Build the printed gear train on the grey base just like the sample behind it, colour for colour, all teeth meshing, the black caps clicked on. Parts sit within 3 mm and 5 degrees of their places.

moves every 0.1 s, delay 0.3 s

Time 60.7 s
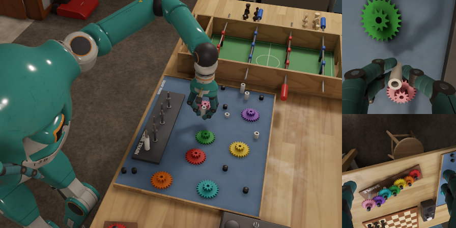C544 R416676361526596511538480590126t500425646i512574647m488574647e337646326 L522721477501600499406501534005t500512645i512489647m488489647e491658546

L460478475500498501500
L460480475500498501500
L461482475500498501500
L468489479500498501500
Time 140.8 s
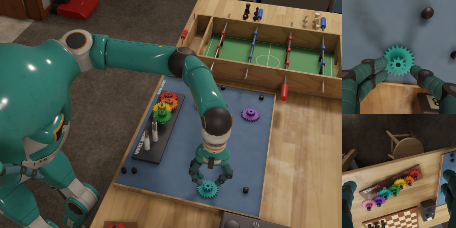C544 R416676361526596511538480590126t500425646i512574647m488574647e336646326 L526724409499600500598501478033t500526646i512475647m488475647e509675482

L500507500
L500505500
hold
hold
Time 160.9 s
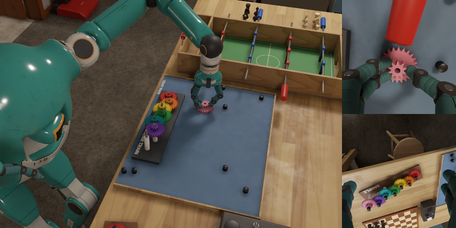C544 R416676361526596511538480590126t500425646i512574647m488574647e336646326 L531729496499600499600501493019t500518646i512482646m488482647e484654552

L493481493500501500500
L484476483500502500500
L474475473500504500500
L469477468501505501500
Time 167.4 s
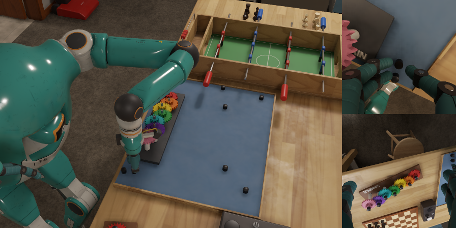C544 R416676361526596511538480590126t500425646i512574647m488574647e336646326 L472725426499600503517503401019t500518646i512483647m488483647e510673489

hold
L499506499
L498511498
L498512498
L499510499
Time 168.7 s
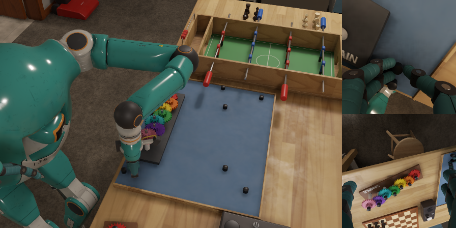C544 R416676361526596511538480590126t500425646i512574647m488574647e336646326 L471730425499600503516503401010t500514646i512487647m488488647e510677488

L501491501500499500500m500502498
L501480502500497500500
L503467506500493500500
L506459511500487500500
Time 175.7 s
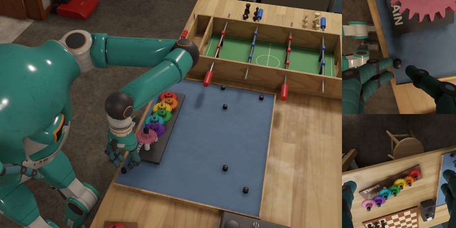C544 R416676361526596511538480590126t500425646i512574647m488574647e337646326 L465724426497600501586503449019t500518645i512482646m488483647e510670487

L500510500
L500507500
L500504500
L500502500
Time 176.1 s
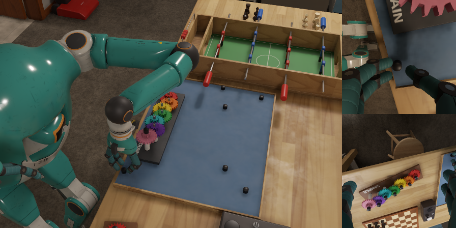C544 R416676361526596511538480590126t500425646i512574647m488574647e337646326 L464728426497600501586503449019t500518645i512482646m488483647e510673486

hold
hold
Lt500496500i500504500m500506500
hold
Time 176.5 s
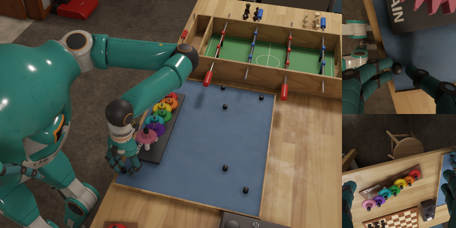C544 R416676361526596511538480590126t500425646i512574647m488574647e337646326 L464730426497600501586503449019t500518645i512482646m488483647e510674486

Lt500496500i500504500
Lt500496500i500504500m500506499
Lt500496500i500504500m500506499
Lt500501500i500504500m500505500
Lt500498499i500501499m500501499
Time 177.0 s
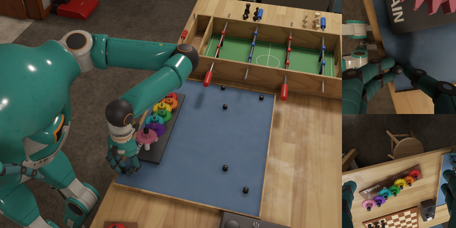C544 R416676361526596511538480590126t500425646i512574647m488574647e337646326 L464730426497600501586503449011t500515645i512486646m488488647e510674486

Lt500496498i500501499m500502499
L501495501m500501499
L502485503i500502500m500502499
L505474507
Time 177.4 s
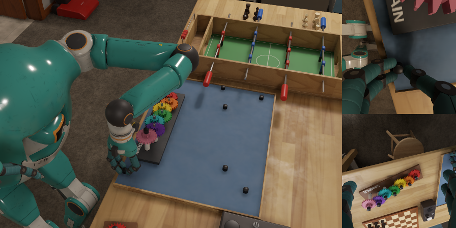C544 R416676361526596511538480590126t500425646i512574647m488574647e337646326 L464730426497600501586503449008t500515646i512488647m488491647e510674486

L511464514500499500500
L515460519
L517459521500498500500e497473530
L519461523e496475533
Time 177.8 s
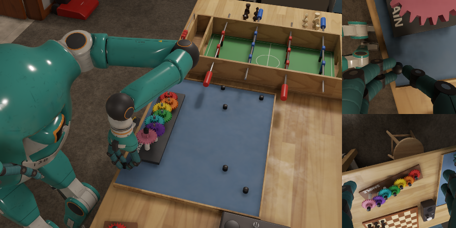C544 R416676361526596511538480590126t500425646i512574647m488574647e337646326 L465724427497600501586503449007t500513645i512487647m488490647e510670488

L521463526501498501500e493479537
L524474530501497501500
L527491534501497500500
L525504531501497500500
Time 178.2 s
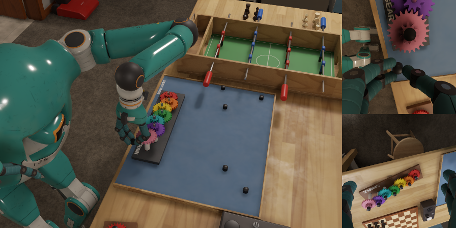C544 R416675361526596511538480590126t500425646i512574647m488574647e337646326 L473706436497600500587503452007t500513645i512488647m488490647e509659502

L517511523
L510512513500499499500
L506509507
L503505503
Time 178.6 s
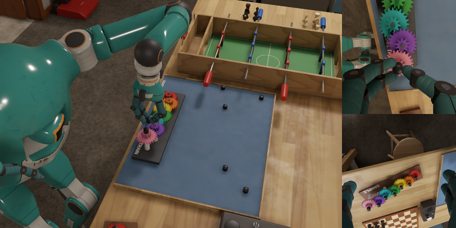C544 R416676361526596511538480590126t500425646i512574647m488574647e337646326 L484700450496600501589504456007t500513645i512488647m488490647e504656521

hold
hold
L500500500
hold
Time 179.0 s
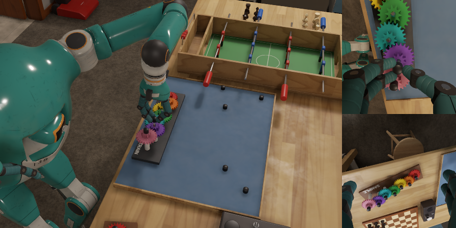C544 R416676361526596511538480590126t500425646i512574647m488574647e337646326 L487704454497600501590503456007t500513645i512488647m488490647e502657526

L500502500502500501500t500497499i500503498
L500506499505500502500
L500508498505500502500
L500508499
L500507500
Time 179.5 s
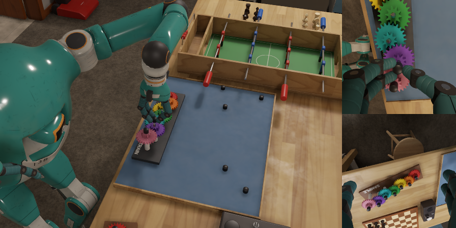C544 R416675361526596511538480590126t500425646i512574647m488574647e337646326 L487705454496600503590505456007t500513645i512488646m488490647e503658526

L499506500
L499504500t500498500i500501500m500501500
L500502500t500499500i500501500m500500501
Lt500501500i500498500m500498500
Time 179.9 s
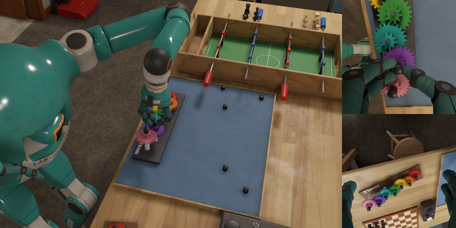C544 R416675361526596511538480590126t500425646i512574647m488574647e337646326 L487708454494600506590508457007t500513645i512488646m488490647e504659523

Lt500503500i500497500m500497500
hold
hold
Lm500497500
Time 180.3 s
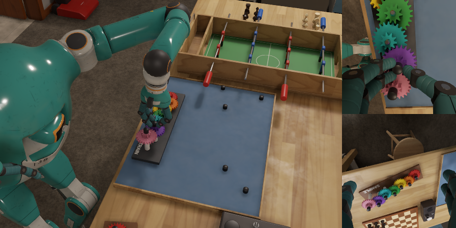C544 R416676361526596511538480590126t500425646i512574647m488574647e337646326 L487709454495600506590508457010t500515645i512486646m488489647e504660523

hold
L500496500499500499500
L500489500497500498500t500501500
L502488499496500497500
L508495498496500497500
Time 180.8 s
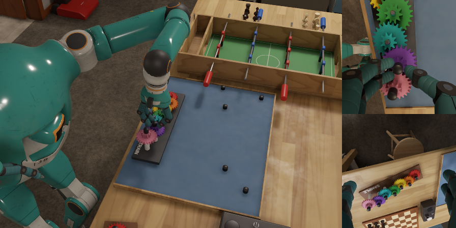C544 R416676361526596511538480590126t500425646i512574647m488574647e337646326 L487709454495600506590508457014t500516646i512485646m488485647e504660523

L509501498497500498500i500499500
L505504499498500499500
L500504499
L499504500m500499500
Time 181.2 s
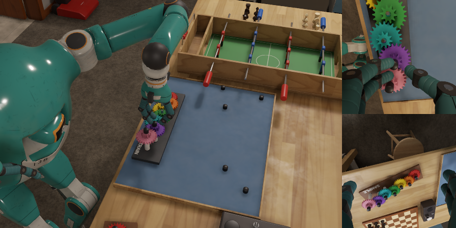C544 R416676361526596511538480590126t500425646i512574647m488574647e337646326 L489706453499600501590501456016t500517646i512485646m488485647e503658525

L500505500
L500505500i500499501
L500505500m500497501
Li500498502
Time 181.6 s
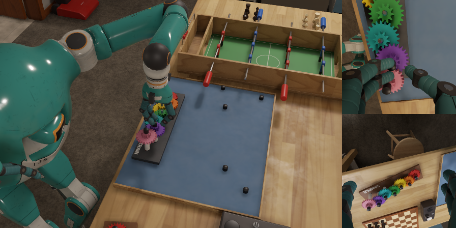C544 R416675361526596511538480590126t500425646i512574647m488574647e337646326 L490707453499600499590500456015t500517646i512485646m488486646e503659526

L500505500
hold
L500503500m500496502
L501499499i500497502
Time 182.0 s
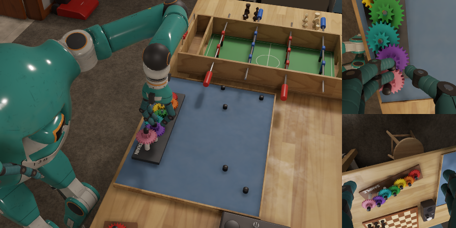C544 R416676361526596511538480590126t500425646i512574647m488574647e337646326 L490707453499600499590500456015t500517646i512485646m488485646e503659526

L501497499i500497502
hold
Li500499500m500501500
Li500501499m500502499
hold
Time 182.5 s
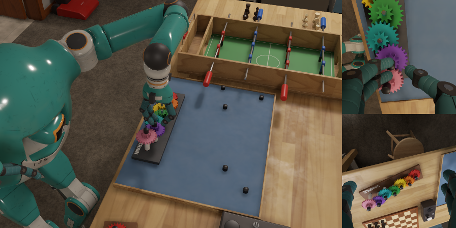C544 R416676361526596511538480590126t500425646i512574647m488574647e337646326 L490706453499600500590501456017t500517646i512483647m488482647e503659526

L505497498t500501500i500500499m500500499
L512491495500499500500
L524493489t500501500
L537504482500498501500
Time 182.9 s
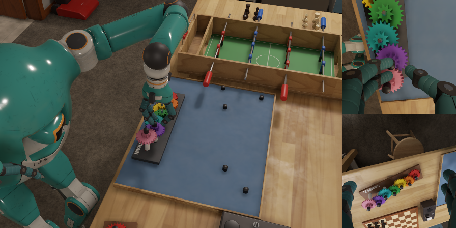C544 R416675361526596511538480590126t500425646i512574647m488574647e337646326 L490706453499600499590500456017t500517646i512484647m488484647e503658526

L546513478501497501500e509510479
L548517478501498500500e509509476
L547518478500498500500
L547520478500497500500
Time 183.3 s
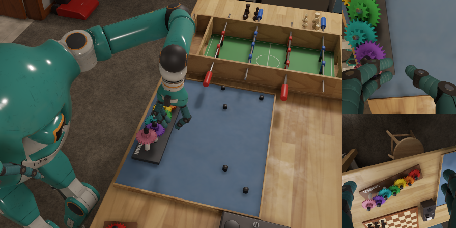C544 R416675361526596511538480590126t500425646i512574647m488574647e337646326 L503705446498600500591502459018t500518646i512483646m488483646e505660522

L546521478500497500500
L545523478500498500500
L540522481500498499500
L531519486500498499500
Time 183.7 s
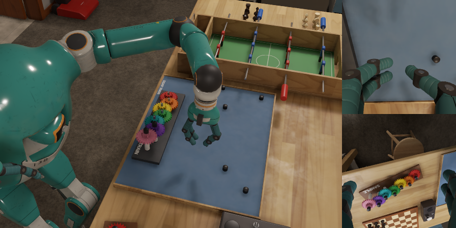C544 R416675361526596511538480590126t500425646i512574647m488574647e337646326 L523714436496600501593504462018t500518646i512483646m488483646e508665510

L521514490
L512509494
L506505497
hold
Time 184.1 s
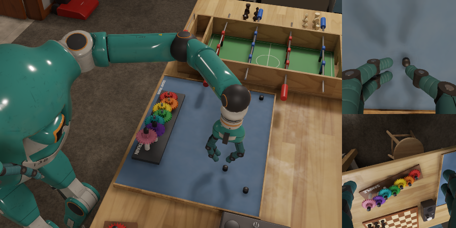C544 R416676361526596511538480590126t500425646i512574647m488574647e337646326 L539722429496600501594505465018t500518646i512483646m488483646e510671497

L501501500
hold
L500500500
L500503500
L500509499
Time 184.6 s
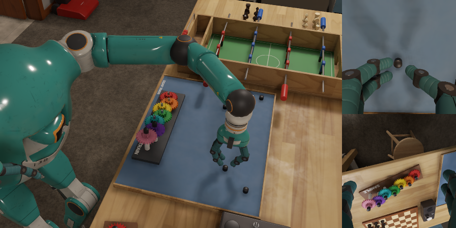C544 R416676361526596511538480590126t500425646i512574647m488574647e337646326 L541725428496600501594504465018t500518646i512483646m488483646e510672494

L500513499
L500512500
L500509500
L499505500
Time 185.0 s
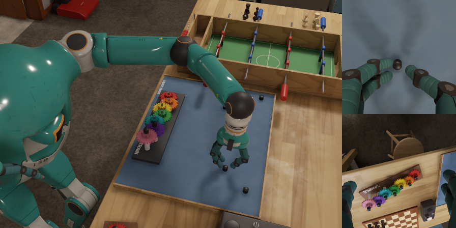C544 R416676361526596511538480590126t500425646i512574647m488574647e337646326 L541727428497600501594503465018t500518646i512483646m488483646e510673494

L500503500
hold
hold
Lt500496500i500504500m500504500
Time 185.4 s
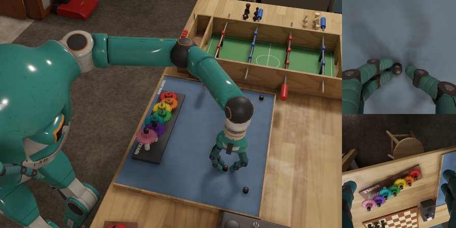C544 R416676361526596511538480590126t500425646i512574647m488574647e337646326 L541730428496600501594504465018t500518646i512483646m488483646e510675494

Lt500495500i500505500
Lt500495500m500504500
Lt500495500i500505500m500505500
Lt500495500i500505500
Lt500499500i500505500m500505500
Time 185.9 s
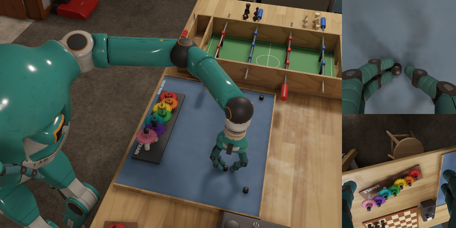C544 R416676361526596511538480590126t500425646i512574647m488574647e337646326 L542731428497600501594503465013t500516646i512485647m488485646e510675494

Lt500497498i500501499m500501499
Lt500496498i500502499m500502499
L499499500t500495498
L495490503i500502499
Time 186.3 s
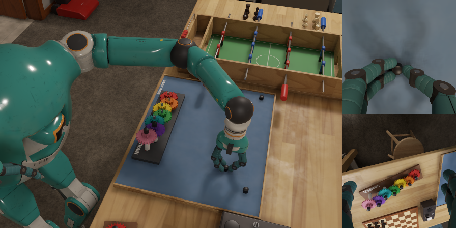C544 R416676361526596511538480590126t500425646i512574647m488574647e337646326 L542730428497600501594503465008t500513646i512489647m488488647e510675494

L490480507500499500500
L478475515
L466475523500499500500
L460476527500498501500
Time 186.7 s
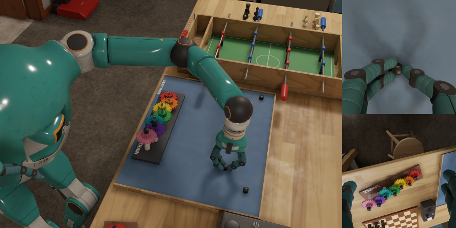C544 R416676361526596511538480590126t500425646i512574647m488574647e337646326 L540729428496600501594504465007t500513646i512489647m488488647e510674495

L458477528500498501500e492482537
L458478528500498501500
L458479528500498501500
L458482529501498501500
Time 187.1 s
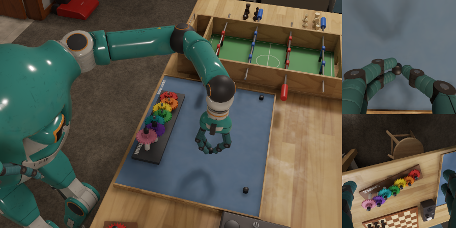C544 R416675361526596511538479590126t500425646i512574647m488574647e337646326 L528718437497600500594503467007t500512645i512489647m488488647e509668509

L457482529501498501500
L456483529500498501500
L458487528500498501500
L466497523
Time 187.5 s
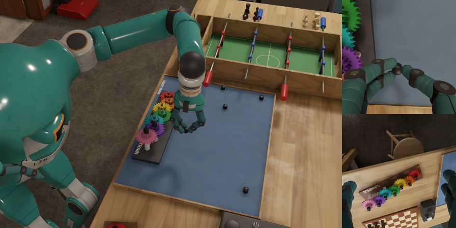C544 R416676361526596511538480590126t500425646i512574647m488574647e336646326 L509709450497600500595503470007t500512645i512489647m488488647e504661524

L475507517
L484509510
L491506505500499501500t500498499m500503498
L496503502
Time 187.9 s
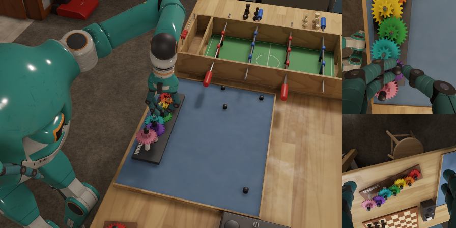C544 R416675361526596511538479590126t500425646i512574647m488574647e336646326 L492704462497600500596503472007t500512645i512489647m488488647e497656536

hold
hold
hold
L500504500503500499500
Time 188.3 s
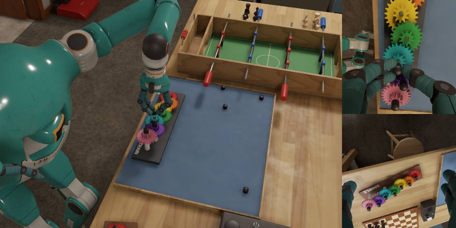C544 R416676361526596511538480590126t500425646i512574647m488574647e337646326 L487707465497600500596503473007t500513645i512489647m488488646e495655539

L500507499505500497500
L500508499
L500508500
L500507501
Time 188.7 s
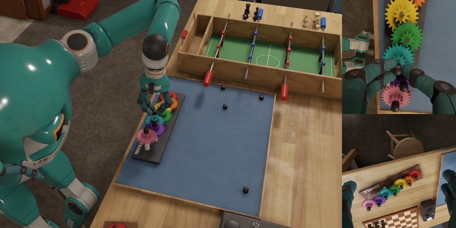C544 R416675361526596511538480590126t500425646i512574647m488574647e337646326 L487707465497600502596503473007t500513645i512489647m488488646e496656538

L500505500m500501500
Lt500499500i500501500
Lt500501500i500499500m500499500
L500500500t500502500i500498500m500498500
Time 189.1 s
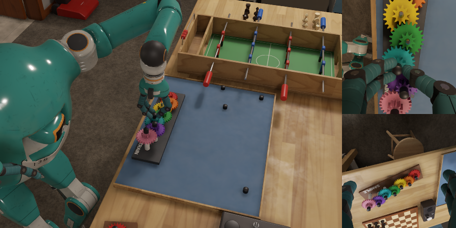C544 R416675361526596511538480590126t500425646i512574647m488574647e337646326 L487711465499600504596502473007t500513645i512489647m488488646e497657536

Lt500503500i500496500m500497500
Lt500503500i500497500
Li500497500
hold
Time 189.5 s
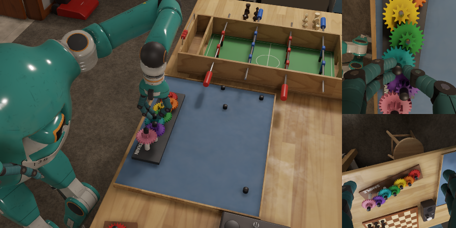C544 R416676361526596511538480590126t500425646i512574647m488574647e337646326 L487711465499600504596502473009t500514646i512488647m488487646e497657536

L500499500
L500493500499500500500
L501488500497500500500m500499500
L505491499497500500500
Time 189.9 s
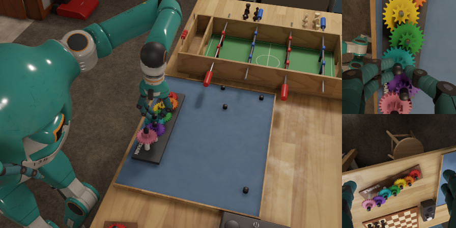C544 R416676361526596511538480590126t500425646i512574647m488574647e337646326 L487711465499600504596502473015t500517646i512485647m488485646e497657536

L509498498497500500500
L507503499
L503504500
L500504500
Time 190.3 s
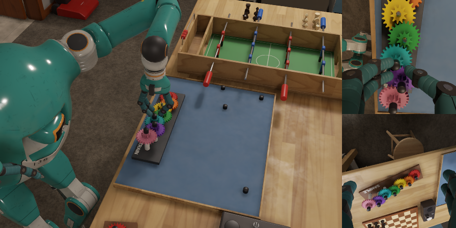C544 R416675361526596511538480590126t500425646i512574647m488574647e337646326 L488708464499600501596501473015t500517646i512484647m488484646e496656538

L499505500
Lm500500501
L500505500i500499501
hold
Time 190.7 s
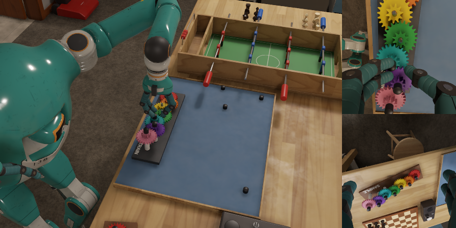C544 R416675361526596511538480590126t500425646i512574647m488574647e337646326 L490709464499600500596501473015t500517646i512485646m488485646e495656539

Li500498501m500499502
hold
Lm500498502
L501501500
L502498499i500497502
L501498499i500499501m500498501
L500498500
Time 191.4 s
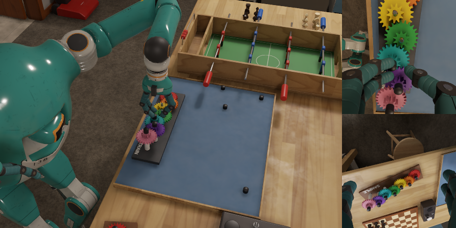C544 R416676361526596511538480590126t500425646i512574647m488574647e337646326 L489709464499600499596501473015t500517646i512485646m488485646e495656539

Li500501499m500500499
Li500501499m500501499
L501499501t500502500i500499499m500499499
L507494504i500499500
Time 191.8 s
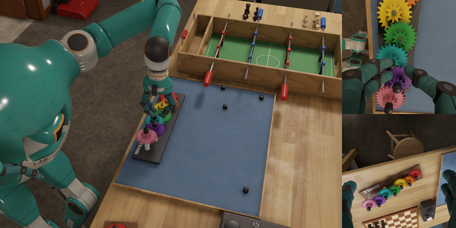C544 R416676361526596511538480590126t500425646i512574647m488574647e337646326 L490708464499600500596501473017t500517646i512483648m488483648e496656539

L516490508500501500500
L529495515
L540503522500502501500
L544509525
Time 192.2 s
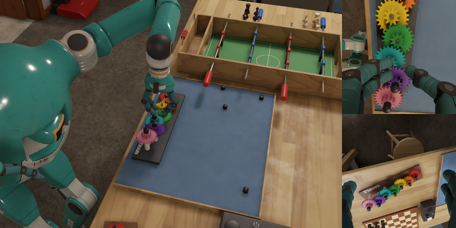C544 R416676361526596511538480590126t500425646i512574647m488574647e337646326 L492706465499600500596501473018t500518646i512483647m488483647e495656540

L545512525501502500500
L545514525501502500500
L545515524500502500500
L544516524500502500500
